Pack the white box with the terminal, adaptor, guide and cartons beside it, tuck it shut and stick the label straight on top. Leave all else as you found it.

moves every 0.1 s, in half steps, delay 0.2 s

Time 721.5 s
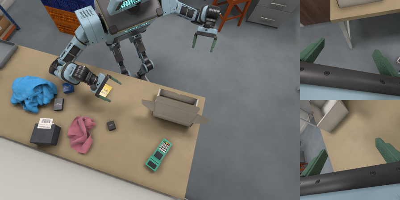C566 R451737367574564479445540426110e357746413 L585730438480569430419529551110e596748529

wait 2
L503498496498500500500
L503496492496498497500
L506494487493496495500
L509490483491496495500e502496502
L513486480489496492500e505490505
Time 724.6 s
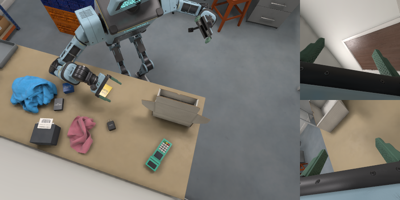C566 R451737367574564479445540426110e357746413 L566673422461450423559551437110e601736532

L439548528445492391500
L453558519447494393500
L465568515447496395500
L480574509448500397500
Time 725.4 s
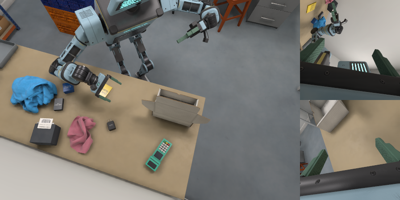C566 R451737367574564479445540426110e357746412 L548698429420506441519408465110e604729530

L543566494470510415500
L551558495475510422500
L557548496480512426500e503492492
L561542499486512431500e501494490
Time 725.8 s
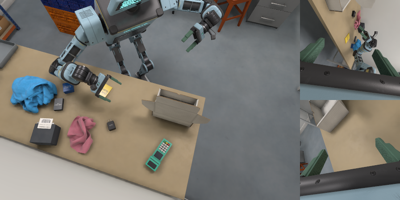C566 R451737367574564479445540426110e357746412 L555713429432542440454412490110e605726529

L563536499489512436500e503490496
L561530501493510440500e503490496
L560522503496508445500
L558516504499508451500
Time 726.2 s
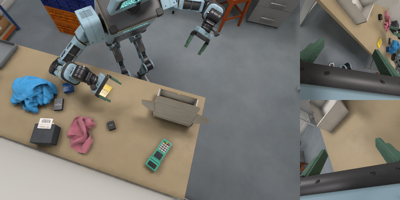C566 R451737367574564479445540426110e357746413 L569722428455566439416446504110e606723529

L554512504500508458500
L548508505501506464500
L542506506502504470500e501498496
L536502505504504474500e501502494
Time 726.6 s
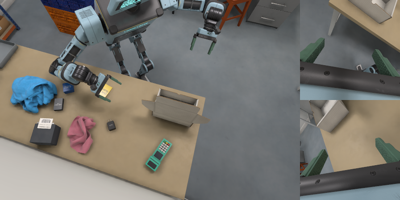C566 R451737367574564479445540426110e357746413 L581725429478577441403479510110e606721528

L528502504503504480500e501500496
L520502503502502486500
L512502504501500490500
L506500501
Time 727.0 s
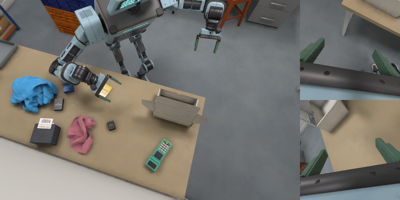C566 R451737367574564479445540426110e357746413 L588726430490581443401497513110e606721527

hold
hold
hold
R511500479507518509476
R521502457514536518500
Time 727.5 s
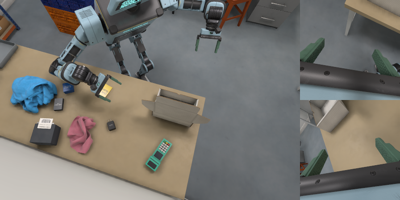C566 R451737367574564479445540426110e357746413 L590726430493582443401500512110e606720527

R522500447513544520500
R520500448513544520500 L500500500
R521498451515544522500
R521498453515544522500
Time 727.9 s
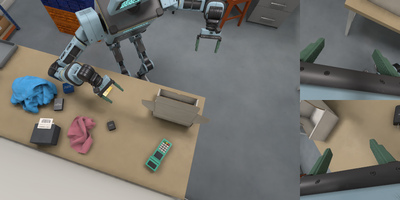C566 R455737359562573469427538444086e362739403 L590726430493582443401500512110e606720527

R521498453513544520500
R521498455513544520500e574466448
R519498454513544522500e565448453
R519498454513544522500e565440457
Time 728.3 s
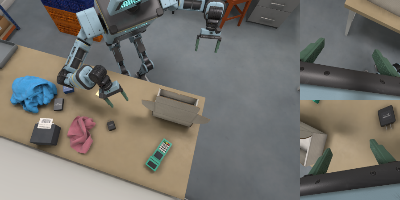C566 R459736348537584461408530476086e380736389 L589726430493582443401500512110e606720527

R521498455513544520500e568440463
R519496456513544520500e569440470
R519496456513544522500e574436475
R518496460513540520500e571440482
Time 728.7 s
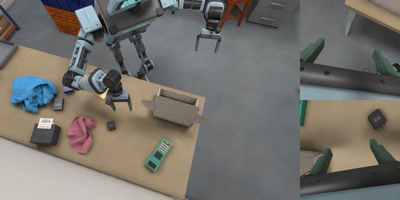C566 R464736338510592463402515511086e395724380 L589726430493582443401500512110e606720527

R511496477506524511500e546464491
hold
R500500500500500500500
R500500500
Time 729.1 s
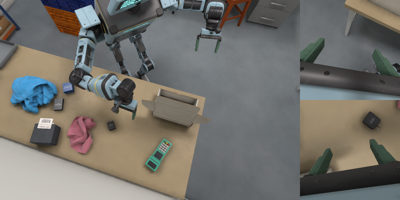C566 R467735330488595472408500539086e409712376 L590726430493582443401500512110e606720527

hold
hold
B503502499
B509507496
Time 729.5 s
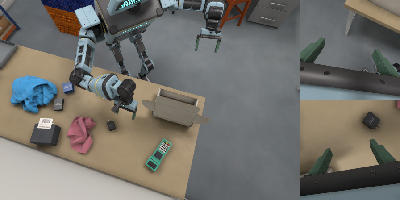C566 R467735331488595472408500539086e409712376 L589726430493582443401500512110e606720527

B516512493
B523517491
B529521488
B533524486
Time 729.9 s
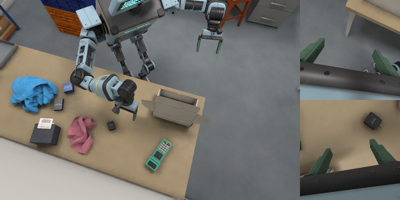C566 R469735329488595472408500540086e411713374 L592725427492582443401500513110e611720524

B538527484
B542530483
B545532481
B548534480
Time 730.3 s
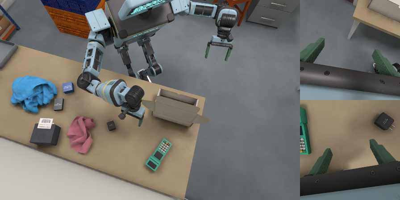C566 R477735320487595472410500543086e422713368 L605726414490582443402500518110e627720509

B549535480
B550536480
B550535479
B549534479
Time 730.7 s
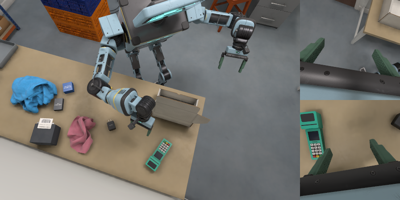C566 R489735308485595473413500549086e437713359 L622726393487582444403500524110e650720487

B546533481
B543531482
B540529483
B536526485
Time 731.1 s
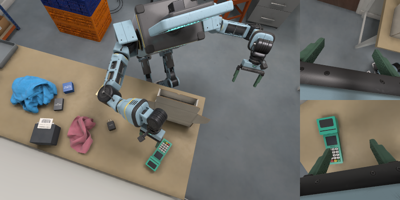C566 R500735294483595474416500554086e451713348 L638726371483582445404500530110e672720463

B531522488
B526518489
B519514492
B513510495
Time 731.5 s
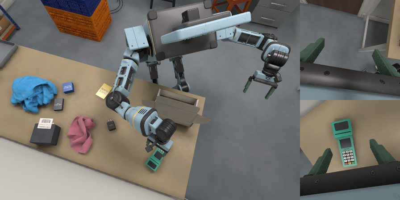C566 R508735283482595475419500558086e461713340 L650726354480582446406500534110e687720444

B507505497
hold
hold
hold
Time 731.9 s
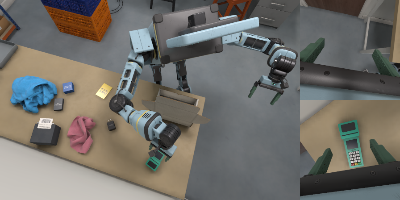C566 R511735279481595475420500560086e465712336 L654726347479582447407500536110e693720437

hold
hold
hold
R502504502
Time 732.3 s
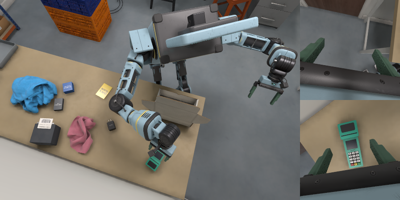C566 R511735279482595475420500560086e465713337 L653726347479582446407500536110e693720437

R515526508e496500501
R528550516e496500501
R532562519e496498501
R530558518e498496500
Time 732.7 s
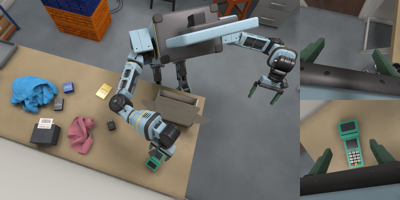C566 R512737280482595475420500560086e465713337 L653726347479582446407500536110e693721437

R518534513e496496501
hold
R500500500
hold
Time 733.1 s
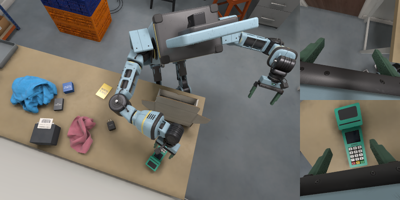C566 R518749283481595475420500560086e464712337 L653726347479582446407500536110e693721437

R498508500
R487540494500502500500
R475572490
R477574491
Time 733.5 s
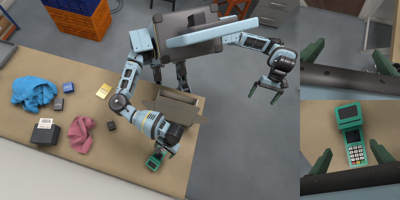C566 R518749283482595475420500560086e464712337 L653726347479582446407500536110e693720437

R489554494
R496542497
R498534498500500500460
R498522498500500500460
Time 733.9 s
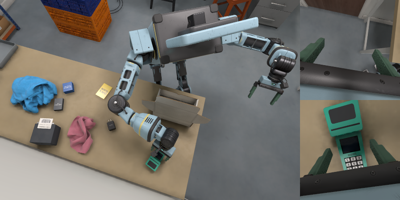C566 R514764281481595476420500560086e461719338 L653726347479582446407500536110e693720437

R500506498500500500460
R500500500500500500460
R500500500500500500490
R500500500500500500490
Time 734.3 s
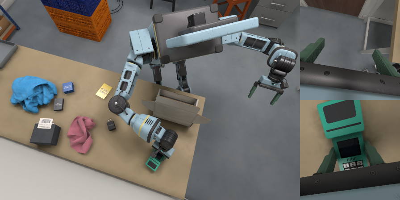C566 R513768281481595476420500560060e461721339 L653726347479582446407500536110e693720437

R500500500500500500490
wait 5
R500458500498498500500
R498420502498492500500
R487410504494476499500
R475426506490462501500
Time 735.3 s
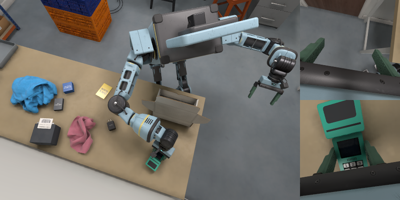C566 R513762281482595474419500559060e461720339 L653726346479582446407500536110e693721437

R469444506488454500500
R471460506488452500500
R473472508488452500500
R473474508490454501500
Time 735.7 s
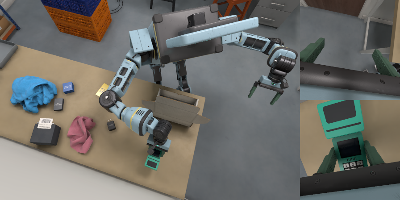C566 R508748282491593463405504533060e451713342 L653726347479582446407500536110e693720437

R470476510490452501500e444488540
R472476510488452500500e443486544
R472476510486454500500
R472476510488454500500
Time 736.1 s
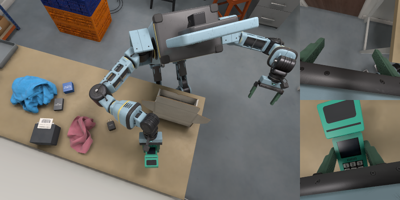C566 R502743284506589455400504496060e438711350 L653726347479582446407500536110e693720437

R472474510488452500500
R472476510488456500500
R483484506492474501500
R496494501
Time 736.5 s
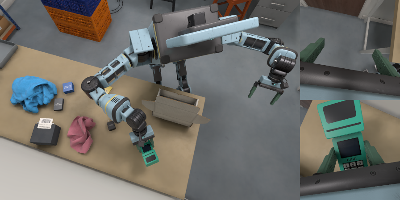C566 R496738286522584451408501460060e427709360 L653726347479582446407500536110e693720437

hold
R500500500500500500500
hold
B499500499
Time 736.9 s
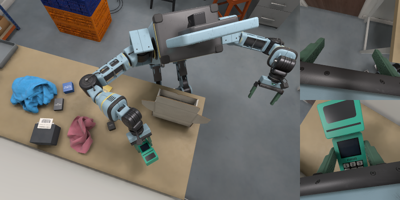C566 R494736287526584451411500453060e425709363 L653726347479582446407500536110e693720437

B497502493
B493507481
B489512466
B485517453
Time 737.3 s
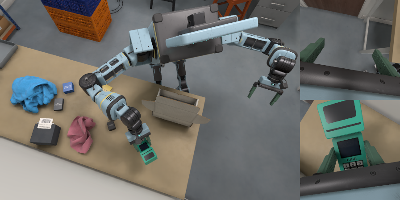C566 R492737288525584451411500455060e424709365 L652726346479582447407500537110e693720436

B481521443
B478524435
R502496502 B477525431
B477527427
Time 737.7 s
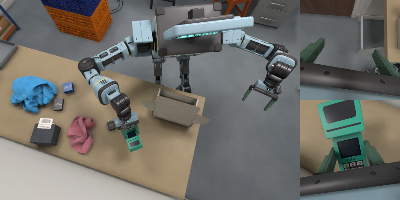C566 R474737307517584448405500469060e419709390 L641726340471582451414500551110e695720424

B477527427
B477525430
B479523436
B482520445
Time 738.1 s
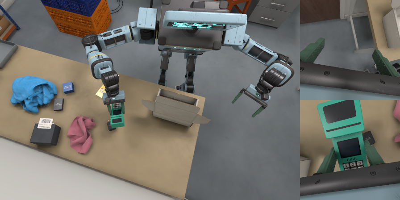C566 R454736338506584445400500490060e418709431 L624726334461582458427500568110e695720404

B486516456
B490511470
B495505484
hold
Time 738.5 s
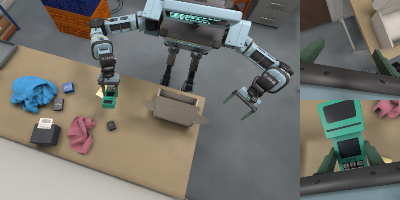C566 R444736363497583445400500506060e423709463 L611726332455582465439500579110e691720389

hold
hold
hold
hold
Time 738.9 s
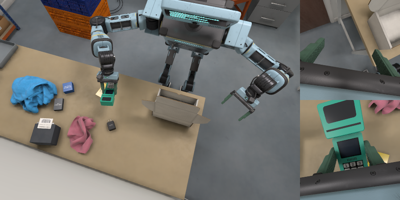C566 R442737366496584445400500508060e424709468 L609726332454582466440500580110e690720387

hold
hold
R552498520504480501500
R605498542508458501500
R626500551510450503500
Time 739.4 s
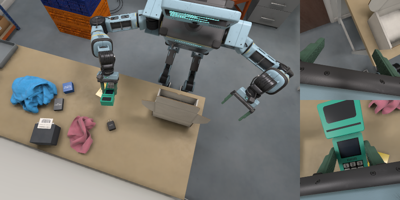C566 R442737366496584445400500508060e424709468 L609726332454582466440500580110e690720387

R623500546510450501500
R624500536510450501500
R624500526510450503500e511500441
R626502510510448503500e518496420
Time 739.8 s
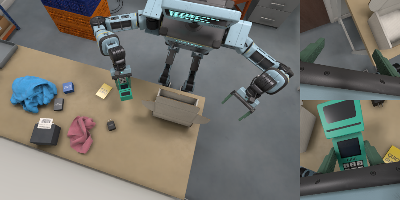C566 R467737375512587452404499474060e424709466 L609726332454582466440500580110e690720387

R622502492508448503500
R617504473507450505500
R613504460507450507500
R612504450505450507500
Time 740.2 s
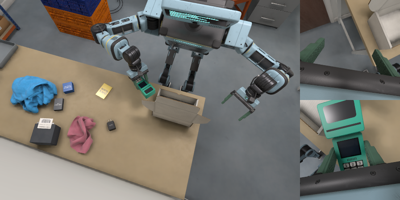C566 R494737378525591466421499439060e429709449 L609726332454582466440500580110e690720387

R609504443505452507500e584492385
R608504441505452507500e592488394
R599504446503456507500e592490412
R561502469501474504500
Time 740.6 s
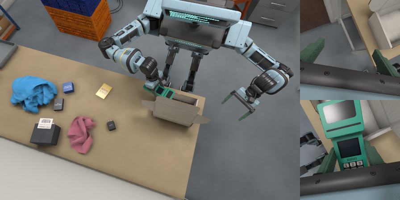C566 R519739367530594482449499414060e444709423 L609726332454582466440500580110e690720387

hold
R496498499
hold
hold
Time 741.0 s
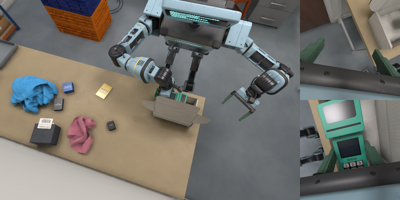C566 R533739360529595490469500405060e458708411 L609726332454582466440500580110e690720387

hold
R536522491
R565548481500502500500
R559570484500502500500
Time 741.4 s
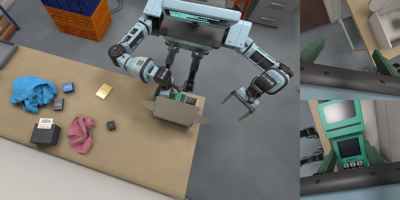C566 R532739360529595490468500405060e458708411 L609726332454582466440500580110e690720387

R532578490
R514584498
R508578499
R506560499
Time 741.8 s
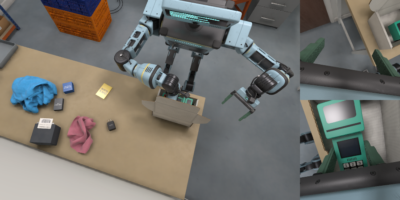C566 R543754357529595490467500406060e466715406 L609726332454582466440500580110e690720387

R502538500500500500510
R500516502500500500507
hold
hold
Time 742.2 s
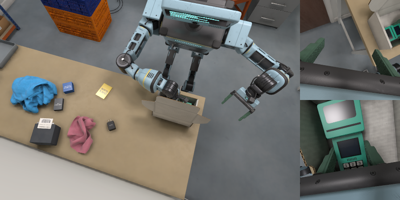C566 R545767356529595490467500406063e467722407 L609726332454582466440500580110e690720387

hold
R500502500
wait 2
R500448498
R496394497
R484378502498504500500
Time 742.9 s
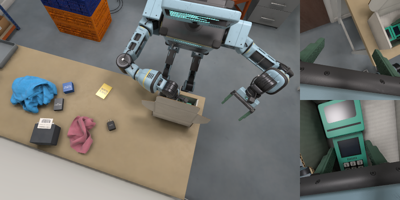C566 R545768357529595490467500406067e467722407 L609726332454582466440500580110e690720387

R465392505498508498500
R428436512497516495500e442470536
R394478517497524493500e412496566
R376502520497526492500e405510581
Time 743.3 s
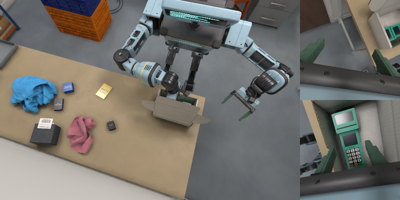C566 R541744357529595488464500407067e464711407 L609726332454582466440500580110e690720387

R376508520495526491500e412514590
R378508521495528493500
R378508519495528493500
R375510510495528493500
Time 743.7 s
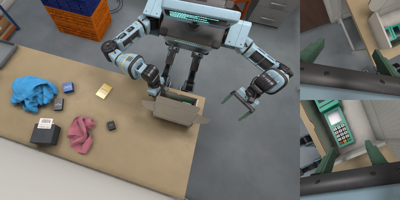C566 R515742361532592479447499415067e444712424 L609726332454582466440500580110e690720387

R375510498495528493500
R378512478495530493500
R380514460495530493500
R385514443493530495500e494502515
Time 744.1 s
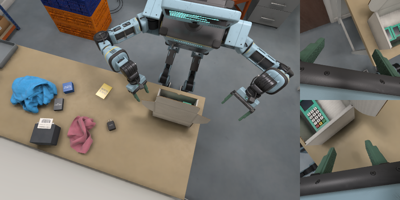C566 R488744363531589468430499429067e431714444 L609726332454582466440500580110e690720387

R395516428492528497500e503502492
R401516419492528497500e512506471
R404516413490528497500e518508460
R406516411490528497500e523506451
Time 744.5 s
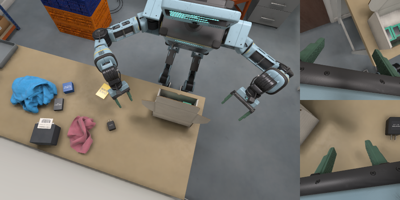C566 R463747351527586458416500446067e430715448 L609726332454582466440500580110e690721387

R413514417492526497500
R447508448494516499500
R483502479
hold
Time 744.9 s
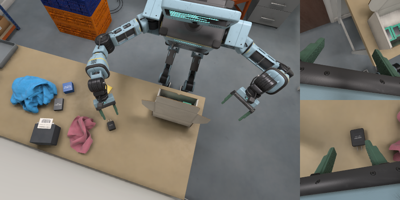C566 R442750333521583448407501464067e435717438 L609726332454582466440500580110e690720387

hold
hold
hold
hold
